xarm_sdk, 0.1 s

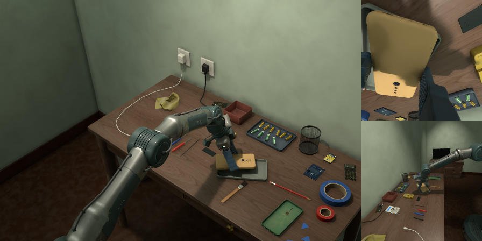R 852 59 49, 35 -21 -92, 74 65 14, 78. Camera -220 -743 1295, 55 56 -62, 68 -73 -6
arm.set_servo_cartesian([852.1, 59.1, 49.0, 171.6, 22.3, 128.1])
arm.set_gripper_position(733)

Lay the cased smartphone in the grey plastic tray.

arm.set_servo_cartesian([857.2, 37.2, 48.7, 171.6, 22.5, 121.9])
arm.set_gripper_position(640)
